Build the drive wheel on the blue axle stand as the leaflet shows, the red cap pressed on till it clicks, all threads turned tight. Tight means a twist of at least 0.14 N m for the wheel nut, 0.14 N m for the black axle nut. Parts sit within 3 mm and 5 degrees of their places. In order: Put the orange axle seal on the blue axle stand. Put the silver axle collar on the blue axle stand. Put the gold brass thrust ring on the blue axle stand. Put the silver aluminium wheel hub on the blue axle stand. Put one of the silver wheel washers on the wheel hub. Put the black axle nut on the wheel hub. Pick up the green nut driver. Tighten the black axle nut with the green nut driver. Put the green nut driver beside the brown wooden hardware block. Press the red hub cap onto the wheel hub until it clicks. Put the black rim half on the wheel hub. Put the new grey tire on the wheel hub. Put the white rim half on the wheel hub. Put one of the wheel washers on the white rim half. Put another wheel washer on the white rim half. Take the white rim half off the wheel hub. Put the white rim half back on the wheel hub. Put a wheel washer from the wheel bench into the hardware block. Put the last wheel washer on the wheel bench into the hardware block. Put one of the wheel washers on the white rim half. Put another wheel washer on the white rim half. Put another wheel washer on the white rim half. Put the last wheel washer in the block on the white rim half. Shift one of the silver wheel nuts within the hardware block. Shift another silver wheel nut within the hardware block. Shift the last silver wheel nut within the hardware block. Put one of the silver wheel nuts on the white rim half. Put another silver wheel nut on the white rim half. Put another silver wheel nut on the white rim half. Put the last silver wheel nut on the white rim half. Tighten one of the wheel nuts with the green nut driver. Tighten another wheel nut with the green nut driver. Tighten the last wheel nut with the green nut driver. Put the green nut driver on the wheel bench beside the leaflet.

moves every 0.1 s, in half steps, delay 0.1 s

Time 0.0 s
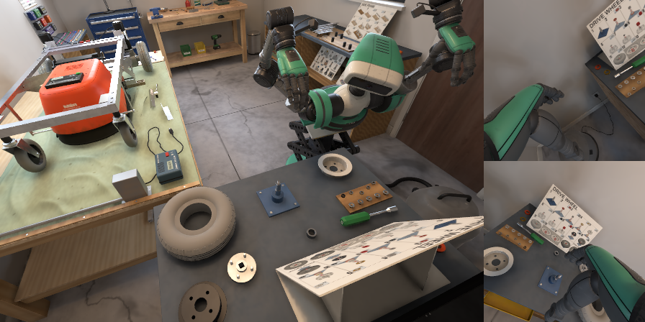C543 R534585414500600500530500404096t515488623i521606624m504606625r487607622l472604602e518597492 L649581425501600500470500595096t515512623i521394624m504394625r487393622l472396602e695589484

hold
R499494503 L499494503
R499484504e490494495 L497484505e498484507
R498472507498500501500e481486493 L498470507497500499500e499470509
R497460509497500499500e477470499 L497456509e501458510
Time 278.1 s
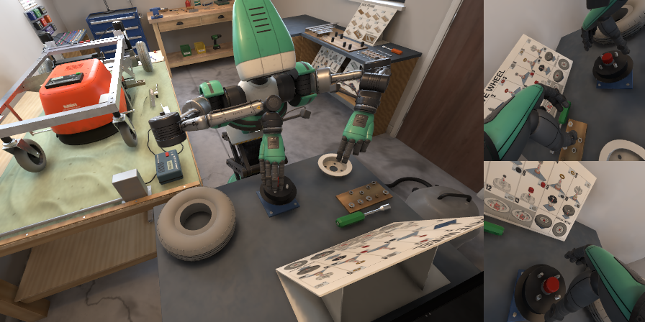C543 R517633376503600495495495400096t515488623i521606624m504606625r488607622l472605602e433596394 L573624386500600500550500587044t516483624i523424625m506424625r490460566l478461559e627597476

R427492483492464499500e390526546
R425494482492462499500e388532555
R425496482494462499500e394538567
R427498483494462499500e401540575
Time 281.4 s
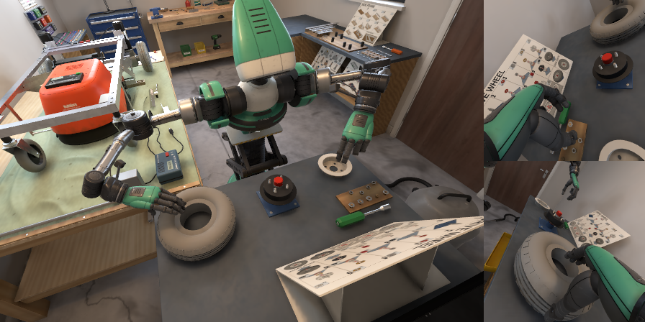C543 R427648356534594500594466500096t515488623i521606624m504606625r488607622l472605602e387617435 L573624386500600500550500587044t516483624i523424625m506424625r490460566l478461559e627598475

R500538500
R500536500
R500532500
R500518500
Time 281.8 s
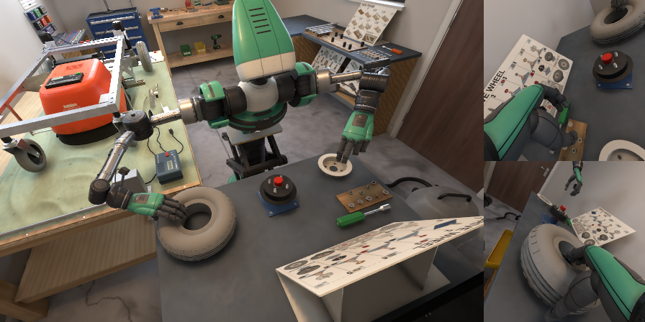C543 R427656356534594500594466500096t515488623i521606624m504606625r488607622l472605602e387617435 L573624386500600500550500587044t516483624i523424625m506424625r490460566l478461559e627598475

hold
hold
Rt500505501m500495500r500495500l500497502
hold
Rt500507501m500495500r500496500l500497502
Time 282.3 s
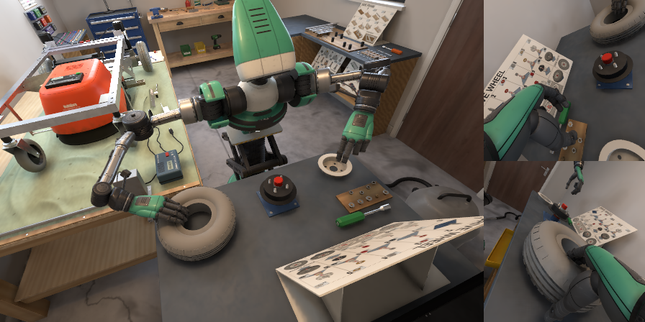C543 R427658356534594500594466500096t515489623i521607624m504605625r488606622l472604602e387617435 L573624386500600500550500587044t516483624i523424625m506424625r490460566l478461559e627598475

Rt500507500m500495500r500496500l500497502
Rt500506500m500495500r500496500l500496502
Rt500506500m500495500r500496500
Rt500506500m500495500r500496500
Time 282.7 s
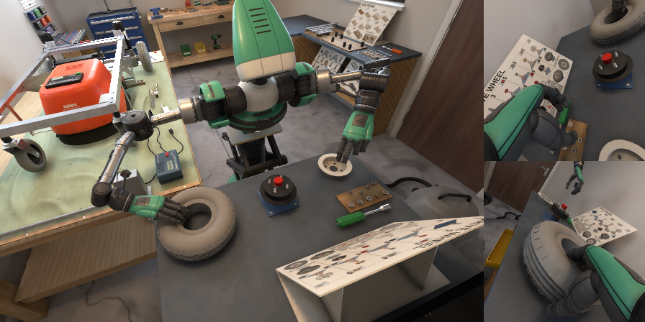C543 R427658356534594500594466500090t515498624i521607624m504598625r488599622l472599605e387617435 L573624386500600500550500587044t516483624i523424625m506424625r490460566l478461559e627598475

Rt500506500m500495500r500496500l500498501
Rt500507500m500495500r500496500
Rt500508500i500495501m500498500r499500500
Rt500522500i500488504m500495500r500498500
Rt501535496i499482505m500491500r500495500
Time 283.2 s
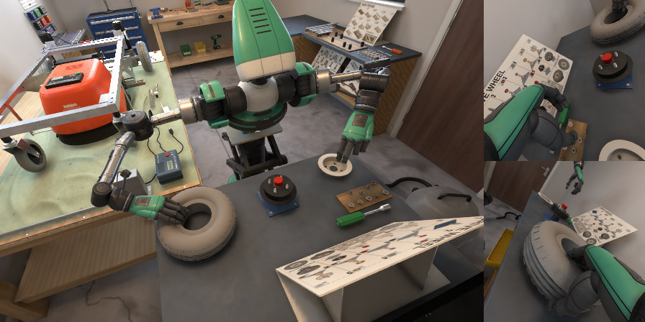C543 R427658356534594500594466500081t516503624i521606624m504593625r488596622l472597606e387617435 L573624386500600500550500587044t516483624i523424625m506424625r490460566l478461559e627598475

Rt502539494i500480505m500489500l501499501
Rt502539493i500478505r500494501
Rm501490499r500494501
R500504500500500500500
Rt501539493i500480504r500495500l499500500
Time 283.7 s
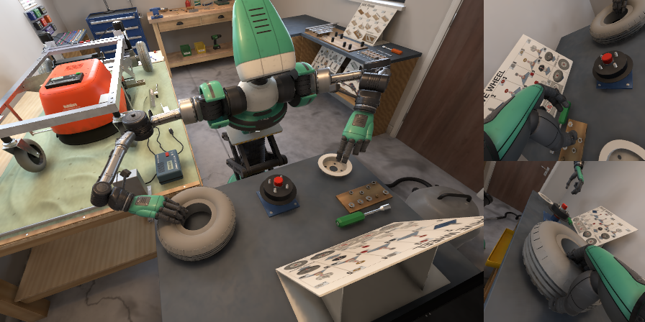C543 R427658356534594500594466500078t516505625i520605625m504592626r488595622l473595607e387617435 L573624386500600500550500587044t516483624i523424625m506424625r490460566l478461559e627598475

R500498500
R500486500
R500474500
R499462502i501483504m500490499r500494500
R501458503
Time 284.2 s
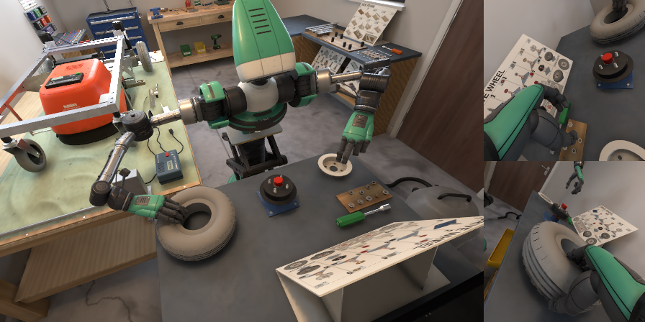C543 R427657356532595501595468499078t516505625i520603625m504592626r488595622l472594607e387617435 L573624385500600500550500587044t516483624i523424625m506424625r490460566l478461559e627598475

R501456503
R501458503
R499470502498500490500i501485503r500496500
hold
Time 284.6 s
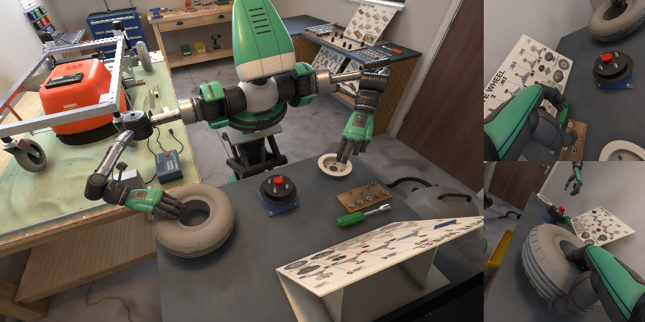C543 R427650356531595500595469499078t516503624i520602625m504591626r488594622l472593608e387617435 L573624385500600500550500587044t516483624i523424625m506424625r490460566l478461559e627598475

hold
R501490503
R501490503498500490500
R503486503
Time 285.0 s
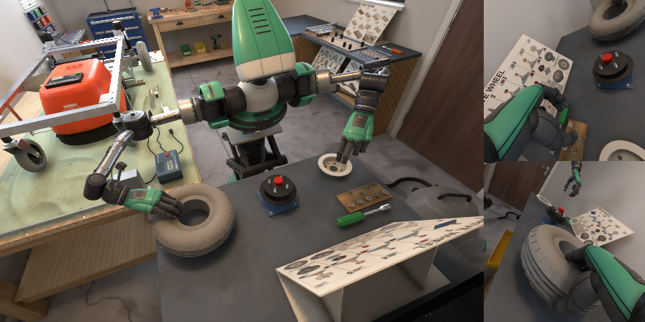C543 R427650356531595500595469499079t515503624i521602625m504591626r488594622l472593608e387617435 L572624385500600500550500587044t516483624i523424625m506424625r490460566l478461559e627598475

R505468504499500488500
R513448506499498488500i501487503m501492498r499496500
R536432514498494490500
R561428520498490490500
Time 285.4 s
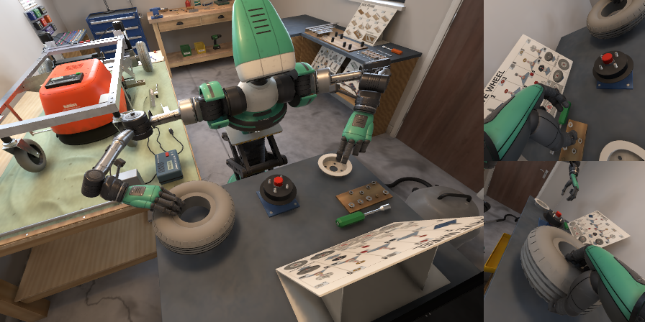C543 R429644356534594500594466500079t516502624i521601626m504591626r488594622l472593608e387616435 L572624385500600500550500587044t516483624i523424625m506424625r490460566l478461559e627598475

R579426524498486490500
R587428525500486489500
R589430526500486489500
R588432528500486489500i501489502
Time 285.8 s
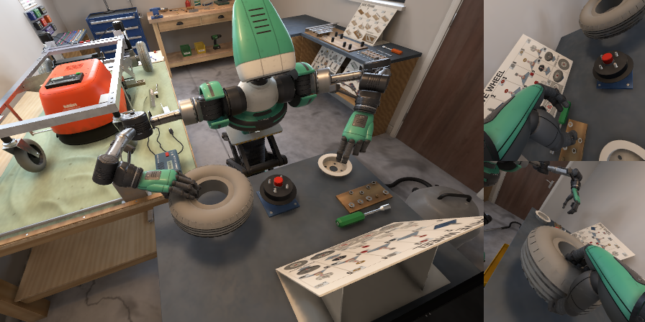C543 R446631360534594504593466509079t516502624i521601626m504591626r488594622l472593608e389615432 L573624385500600500550500587044t516483624i523424625m506424625r490460566l478461559e627598476

R590436529498486490500
R594444529499486488500e522482466
R600462531500486489500e519480467
R604476531500486489500e523478467 Le498496504
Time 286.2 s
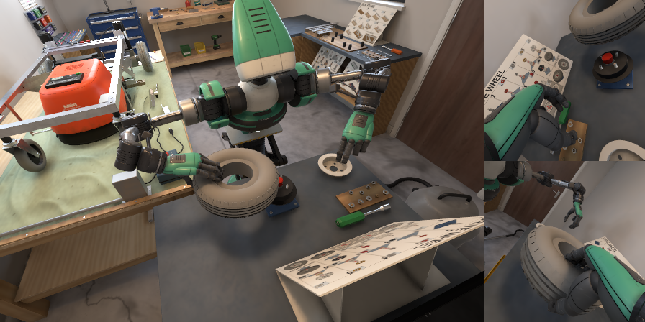C543 R465620365535593507592464519079t516502624i521601626m504591626r488594622l472593608e392612425 L573624385500600500550500587044t516483624i523424625m506424625r490460566l478461559e627597476

R604490533500486489500e527482464 Le499500502
R603492530500486489500e530486463
R593502528500488489500e529490465
R577512523500490489500e525492469
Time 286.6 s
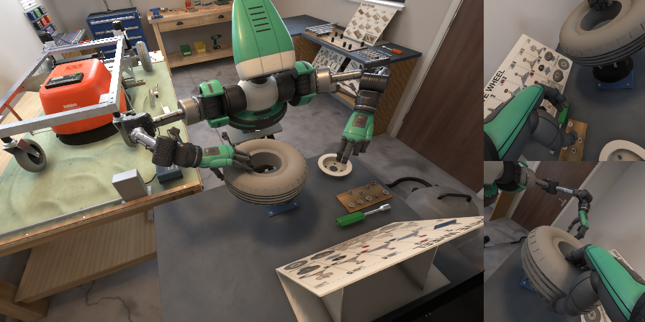C543 R487620370535593511589463528079t516502624i521601626m504591626r488594622l472594608e398608417 L573624385500600500550500587044t516483624i523424625m506424625r490460566l478461559e627597476

R547526517
R521538507500498491500
R503542503
R497540501t501542493i501490502
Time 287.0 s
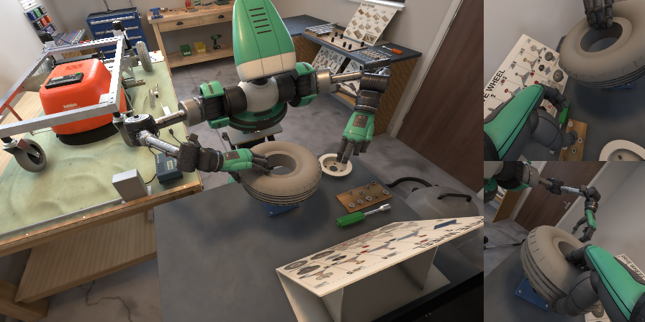C543 R497628372535593512587463532079t516502624i521601626m504591626r488595622l472594608e401607413 L573624385500600500550500587044t516483624i523424625m506424625r490460566l478461559e627598476

R497534501
R499530502
R499514502
hold
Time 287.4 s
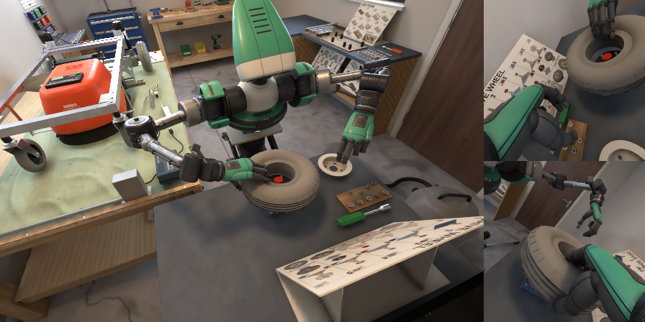C543 R497637372535593512587463531079t516502624i521601626m504591626r488595622l472594608e400610414 L573624385500600500550500587044t516483624i523424625m506424625r490460566l478461559e627597476

R497490503
hold
hold
R499490502504500491500
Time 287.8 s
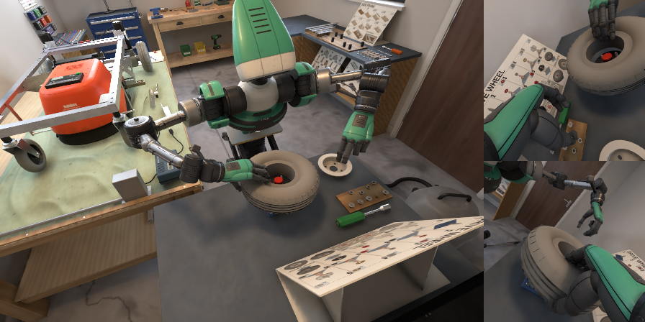C543 R497637372535593512587463532079t515502624i521601626m504591626r488595622l472594608e400610414 L573624385500600500550500587044t516483624i523424625m506424625r490460566l478461559e627597476

R498494504509500491500
R499502506516500489500i501491502
R499508508517500490500
R498510505513500490500
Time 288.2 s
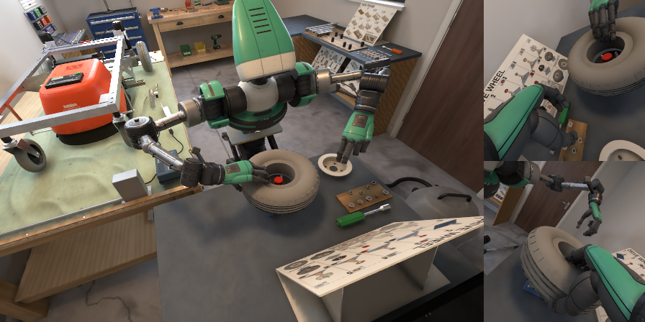C543 R497638373537591518587459529079t516502624i521601626m504591626r488595622l472594608e400611414 L573624385500600500550500587044t516483624i523424625m506424625r490460566l478461559e627597476

R498510504
R499510502
R498506504
R498500504
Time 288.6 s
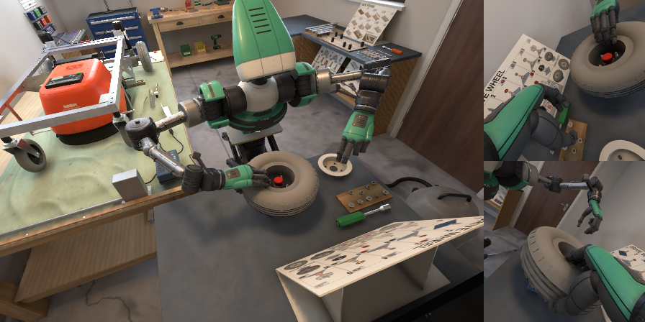C543 R497642374537590521587458527079t516502624i521601626m504591626r488595622l472594608e401612413 L573624385500600500550500587044t516483624i523424625m506424625r490460566l478461559e627597476

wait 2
Ri501492502
hold
R498488504
hold
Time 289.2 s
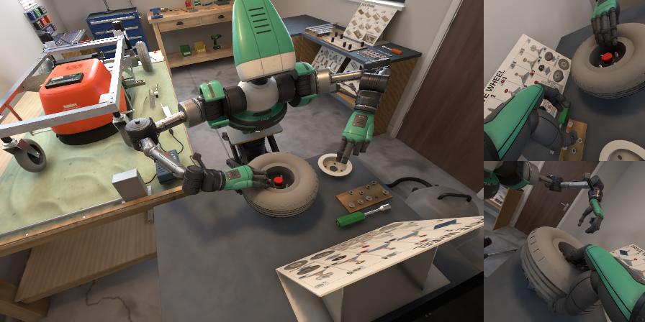C543 R497643374537590521587458527079t516503624i521601626m504591626r488595622l472594608e400612413 L573624385500600500550500587044t516483624i523424625m506424625r490460566l478461559e627597476

R498488504
hold
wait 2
R497502501
R497514501
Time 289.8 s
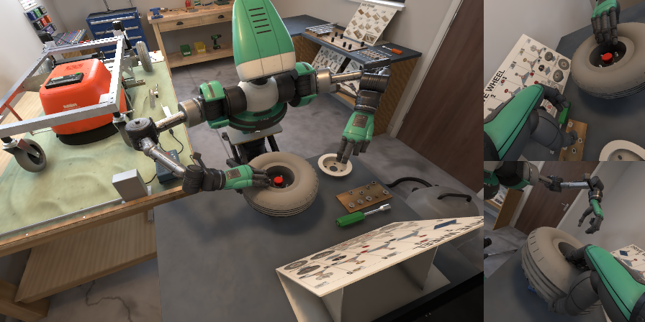C543 R497642374537590521587458527079t516503624i521601626m504591626r488595622l472594608e400612413 L573624385500600500550500587044t516483624i523424625m506424625r490460566l478461559e627597476

R499516502t501543493i501493502r499495501
R499508502
R498500504
hold
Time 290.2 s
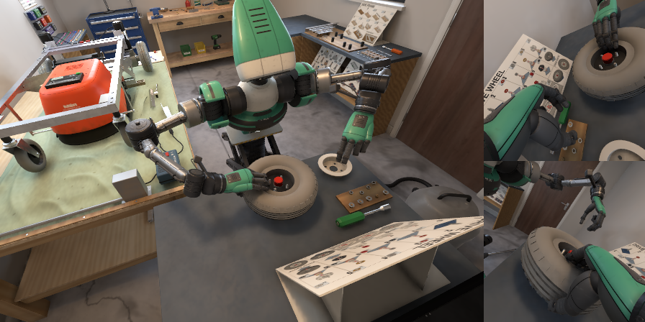C543 R497647374537590521587458527079t516503624i521602626m504592626r488595622l472594608e400613413 L573624385500600500550500587044t516483624i523424625m506424625r490460566l478461559e627597476

hold
R499494502
R501500503502498501500t500532497i501494502m501492499r500496500
Rt500511500i500498501m500497500r500499500l500501500
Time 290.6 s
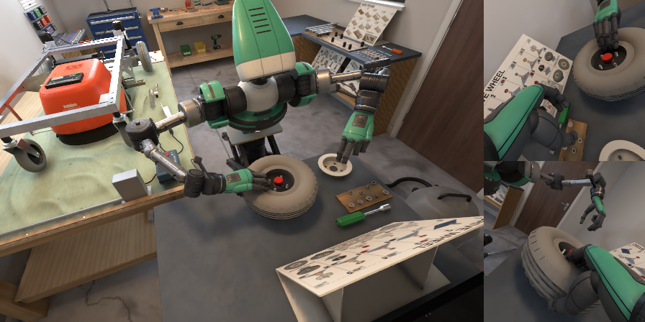C543 R497647374537590521587458527079t516504624i521602625m503592626r488596622l472594608e400613414 L573624385500600500550500587044t516483624i523424625m506424625r490460566l478461559e627597476

Rt500499500i500499500m500501500r500500501
Rt500498500i500501500m500501500r500501500
R499500502500500496500t500499500m500502500r500502500l500502499
R497502501t500499500m500503500r500503500l500503499
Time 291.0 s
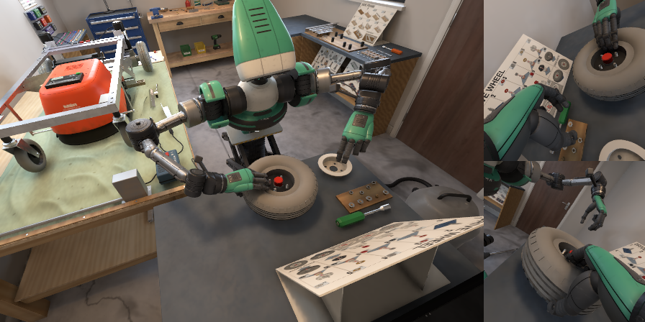C543 R497647374536591522587459527083t516500624i520603625m503594626r488597623l472594607e401613413 L573624386500600500550500587044t516483624i523424625m506424625r490460566l478461559e627597476

Rt500496500m500506500r500506500l500505498
Rt499488499i501502500m501509500r500507500l500506497
Rt499490499i502503499m501506499r500506499
Rt499496500m501502499
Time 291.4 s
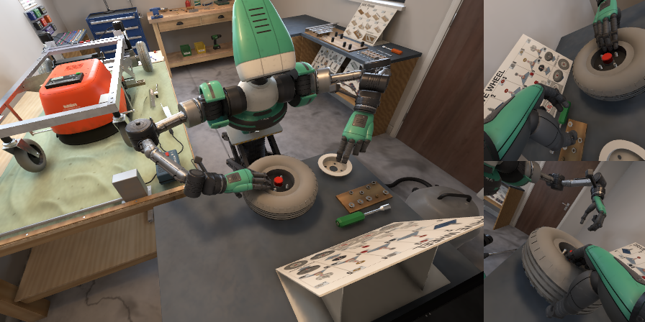C543 R497647374537590522586458527096t515492624i520604625m504602626r488604623l472600605e400613413 L573624386500600500550500587044t516483624i523424625m506424625r490460566l478461559e627598476

Rr500500499
R500498500t500502501m500499500r500498500
Ri499500500r500497500
Rt500501500
R500496500
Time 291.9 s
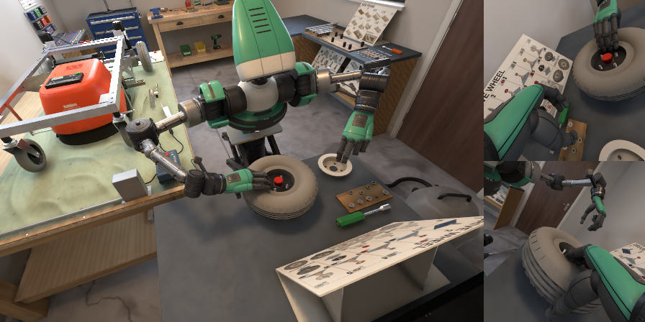C543 R497647374537590522586458527096t515491624i521607624m504602625r488603622l473600604e400613413 L573624386500600500550500587044t516483624i523424625m506424625r490460566l478461559e627597476

R500488500i500499500
R499474502
R499458502e500484500
R500446500
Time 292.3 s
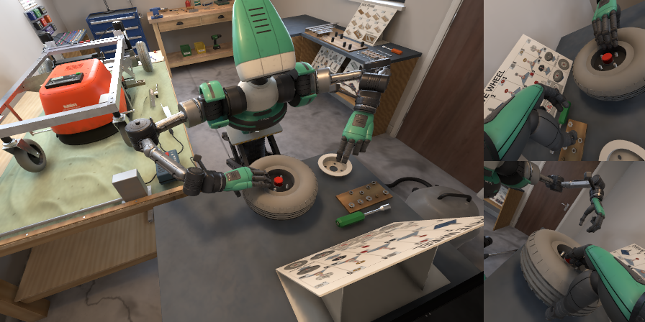C543 R497643374537590522586458528096t515491624i521605624m504602625r488603622l473600604e400613413 L573624386500600500550500587044t516483624i523424625m506424625r490460566l478461559e627597476

R502440501i500498501
R502440501i500497501
R499446502i500497501
R499454502i500498501
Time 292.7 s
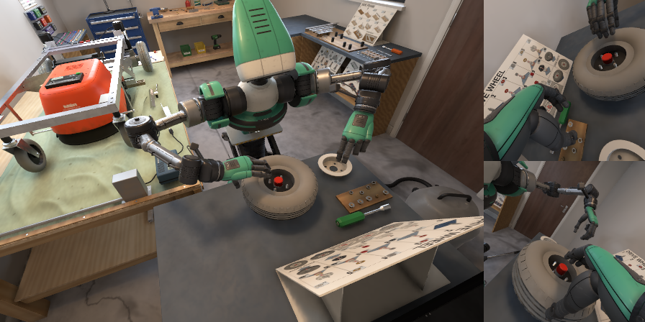C543 R497632374537590521586458528096t515491624i521603625m504602625r488603622l473600604e401610413 L573624386500600500550500587044t516483624i523424625m506424625r490460566l478461559e627598475

R500474500
R500490500
hold
hold
hold
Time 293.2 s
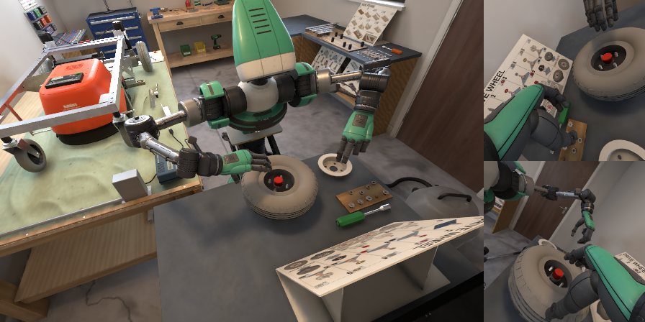C543 R497627374537590521586458528095t515492624i521602626m504602625r488603622l473600604e401609413 L573624386500600500550500587044t516483624i523424625m506424625r490460566l478461559e627598475

R500500500
R501502498
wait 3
R499494502e500500500 L499492502e502504496
R498478504e502504501 L498478504e502512490
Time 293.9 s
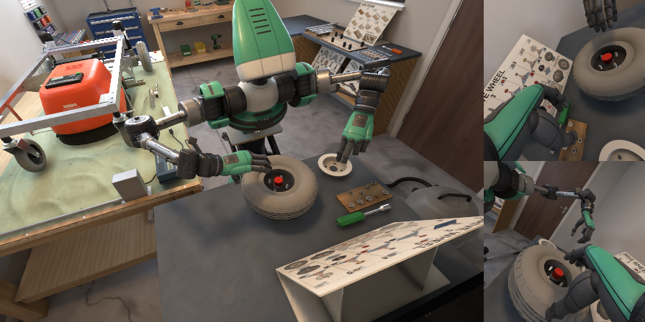C543 R497627374537590521586458528095t515492624i521602626m504602625r488603622l473600604e402609412 L573624386500600500550500587044t516483624i523424625m506424625r490460566l478461559e627598475

R498460504498500499500e506510496 L498460504498500499500e497520483
R498450504e511504496 L498450504e493512482
R497450501e512488499 L499448502e489494486
R499456502e511480500 L499458502e488484493
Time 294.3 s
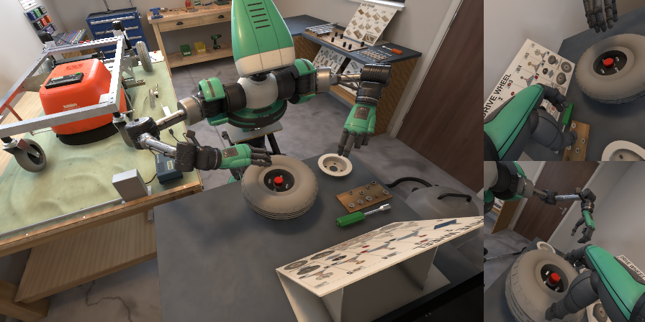C543 R497620374538590521586458528095t515492624i521602626m504602625r488603622l473600604e403610412 L572616386501600499550501587044t516483624i523424625m506424625r490460566l478461559e626600472

R500462500e513482501 L500466500e489484495
R501462498499500502500e515486500 L501464498e487484494
R501458498e520490500 L501458498e484484491
R500462500e522496499 L501462498502500501500e483490490
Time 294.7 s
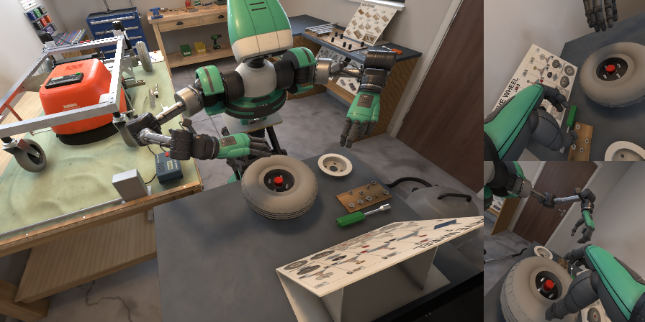C543 R497611374538590521586458528095t515492624i521602626m504602625r488603622l473600604e405606412 L572608386501600499550501587044t516483624i523424625m506424625r490460566l478461559e624597471

R501474498502500501500e526504501 L501476498e484496493
R502492496e527520499 L501494498502500501500e486512492
Re519522497 Le492516492
L501504498
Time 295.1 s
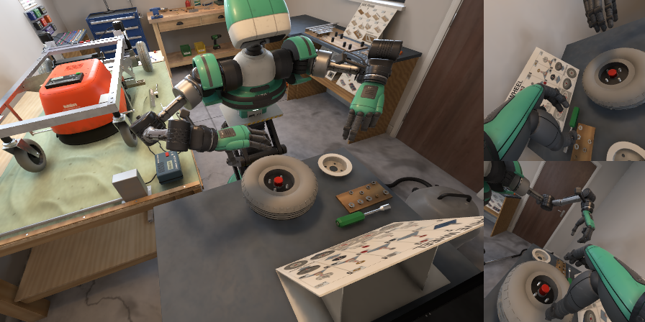C543 R497605374537590521586458527095t515492624i521602626m504602625r488603622l473600604e410607412 L572602386500600499550501587044t516483624i523424625m506424625r490460566l478461559e620596470

L501496498
R499496502500500500500
hold
Lt499502500i499496501m500503499
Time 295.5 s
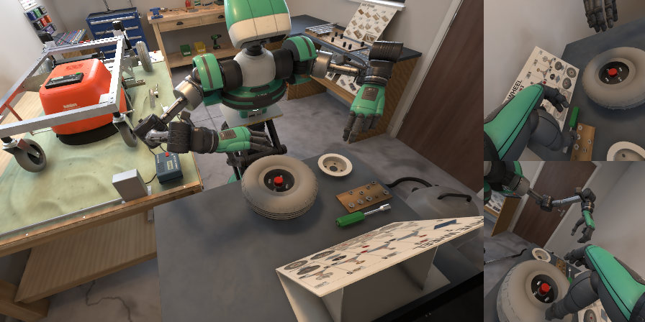C543 R497606374537590521587458527095t515492624i521602626m504602625r488603622l473600604e411609411 L573603385500600500550500587044t516483624i523424625m506424625r490460566l478461559e620597469

Lt499510501i497487502m499516490
Lt499521500i495478500m499530471
Lt500525499i495478498m500527461
Lt501519498i495484497m501513466
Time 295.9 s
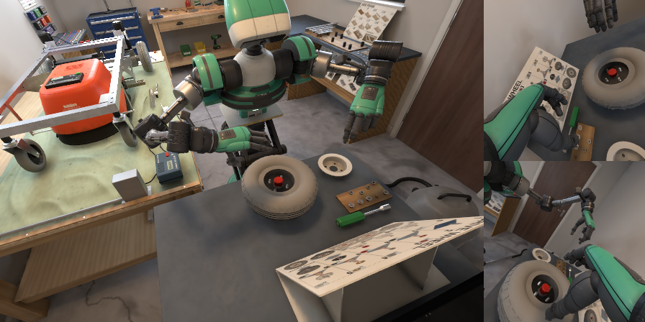C543 R497606374537590522587458527095t515492624i521602626m504602625r488603622l473600604e411609411 L573603386500600500550500587052t515493625i521410627m505443612r490460566l478461559e620597469

Lt500510498m501501481
Lt500503499m500501491
Li499500500m500501495
L499500502t500498501i499502501
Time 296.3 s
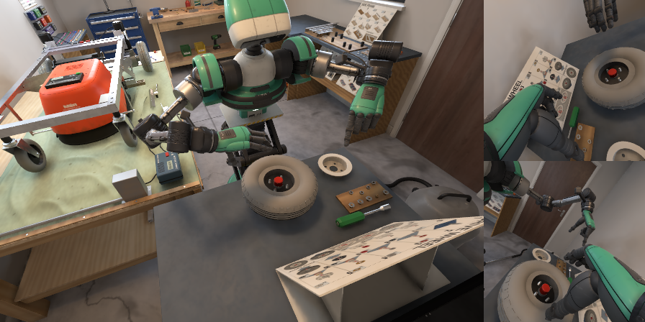C543 R497606374537590522587458527095t515492624i521602626m504602625r488603622l473600604e411609411 L573602386500600500550500587072t515512623i516395624m506455577r490460566l478461559e620597469

R491500490499506502500 L503512508500494500500t500493501i500507501
R479504478498514505500 L506528516500484500500t500487501i500511501
R465510465494522508500 L508546527500476500500t500487501i500513501
R456512456493528510500 L509558535500470500500i500513500
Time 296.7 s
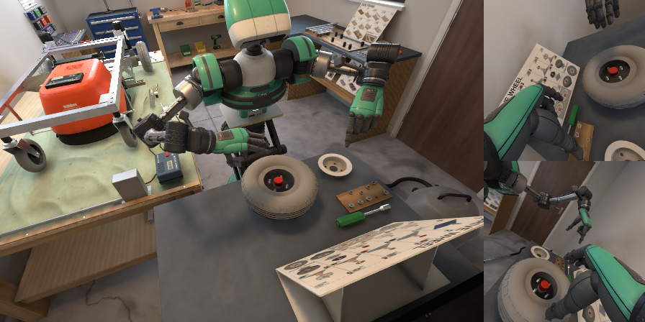C543 R495607372536591519588460523095t515492624i521602626m504602625r488603622l473600604e410608412 L573605387500600500546500589062t515506624i515403625m506456574r490460566l478461559e621599471

R452512450494532513500 L511566540500466500500t500496499i500512500
R450512450494534513500 L511568540500464500500t500497498i500511500
R451514448494532513500 L512570538500466500500t500492499i500505500
R453514449496532514500 L512570538502466501500t500490500i500505500
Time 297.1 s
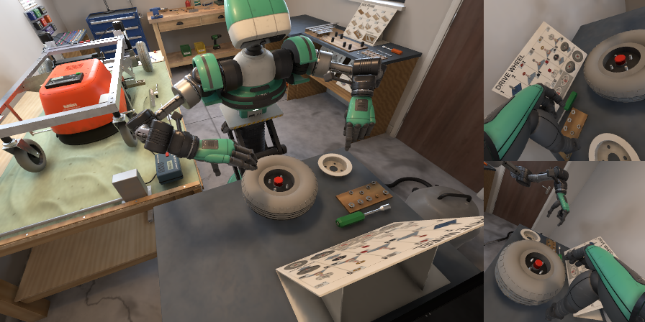C543 R485610362532594509595468505095t515492624i521602626m504602625r488603622l473600604e404605416 L576618395500600499524500597043t515496625i515419625m506456574r490460566l478461559e626603483

R453514449498532514500 L513570541502464501500t500489500i500504500
R453514449498534514500 L513568541500464500500t500494500i500509499r500500499
R451514448498534514500 L512568538500466500500t500501500i500501500r500499500
R451514448498532514500e491484505 L512570538500466500500t500498500
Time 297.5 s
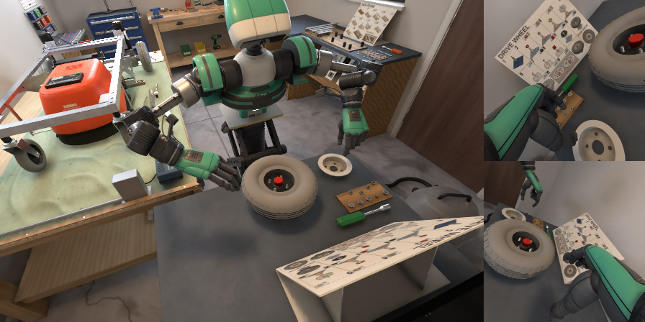C543 R474613351523597501596477482095t515492624i521602626m504602625r488603622l473600604e401603419 L579633403500600500498500600028t515484624i515425625m506456574r490460566l478461559e628606494

R454514447501532513500 L512568538500466500500
R454514447501534513500 L510564537502468501500
R454516447502534514500 L509552530502474501500
R452516446502532514500 L506538520501480498500e501500512
